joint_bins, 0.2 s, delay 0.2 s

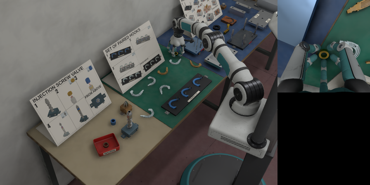R joints 39 75 38 0 67 -92, 638 -462 16, 0 0 -100, 59 80 0, 41, tips 0 -28 147, 27 -8 147, 16 23 147, -16 23 147, -27 -9 146. Torso joints 670. Base. Camera -34 1264 1512, 34 -61 -72, -87 -49 0

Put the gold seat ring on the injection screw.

128 128 128 128 128 128 47 128 130 128 127 128 128 127 127 128 129 127 128 130 129 128 128 128 128 128
